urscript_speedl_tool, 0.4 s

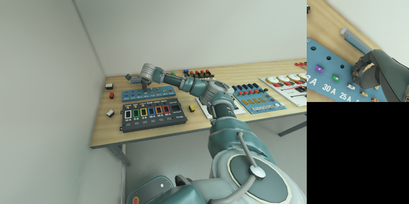R -60 482 543, 0 100 1, -17 -1 99, 8, tips 15 34 124, 23 56 125, 6 57 125, -10 40 63, -21 39 57. Base. Camera 516, 0 75 66, 100 0 0

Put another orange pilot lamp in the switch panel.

speedl(in_tool([-0.001, -0.029, -0.081, 0.00, 0.00, 0.00]), a=5)
rq_move(255)
set_thumb([-0.001, -0.007, 0.003])
set_index([0.001, 0.002, 0.001])
set_middle([0.002, 0.002, 0.003])
set_ring([0.000, 0.000, -0.009])
set_little([-0.001, 0.000, -0.006])
set_base([0.000, 0.000, 0.000])
